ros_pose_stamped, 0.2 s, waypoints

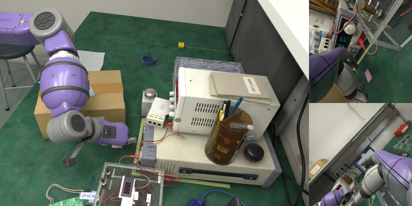R 483 -86 1054, -3 100 -7, 99 4 12, 96, tips 15 -12 123, 21 106 124, 4 106 125, -13 107 122. L 561 451 782, -45 32 -83, -59 -81 0, 26, tips 16 -18 107, 16 -75 107, 6 -44 74, -10 -40 66. Camera 966 211 1385, -53 51 -68, 63 77 8
right_pose: {position: {x: 0.4829, y: -0.0861, z: 1.0536}, orientation: {x: -0.476, y: -0.556, z: -0.502, w: 0.460}}
right_gripper: {position: 0.0960}
right_thumb: {thumb_x: 0.0150, thumb_y: -0.0120, thumb_z: 0.1231}
right_index: {index_x: 0.0211, index_y: 0.1056, index_z: 0.1242}
right_middle: {middle_x: 0.0040, middle_y: 0.1063, middle_z: 0.1253}
right_ring: {ring_x: -0.0125, ring_y: 0.1067, ring_z: 0.1216}
left_pose: {position: {x: 0.5607, y: 0.4507, z: 0.7818}, orientation: {x: -0.910, y: 0.295, z: 0.278, w: 0.088}}
left_gripper: {position: 0.0263}
left_thumb: {thumb_x: 0.0159, thumb_y: -0.0182, thumb_z: 0.1066}
left_index: {index_x: 0.0163, index_y: -0.0754, index_z: 0.1071}
left_middle: {middle_x: 0.0062, middle_y: -0.0436, middle_z: 0.0744}
left_ring: {ring_x: -0.0097, ring_y: -0.0401, ring_z: 0.0662}

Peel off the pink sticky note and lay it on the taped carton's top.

right_pose: {position: {x: 0.4829, y: -0.0860, z: 1.0536}, orientation: {x: -0.476, y: -0.556, z: -0.502, w: 0.460}}
left_pose: {position: {x: 0.5582, y: 0.4580, z: 0.7577}, orientation: {x: -0.910, y: 0.295, z: 0.277, w: 0.088}}
left_gripper: {position: 0.0267}
left_thumb: {thumb_x: 0.0159, thumb_y: -0.0180, thumb_z: 0.1065}
left_index: {index_x: 0.0161, index_y: -0.0755, index_z: 0.1071}
left_middle: {middle_x: 0.0062, middle_y: -0.0441, middle_z: 0.0742}
left_ring: {ring_x: -0.0095, ring_y: -0.0402, ring_z: 0.0666}
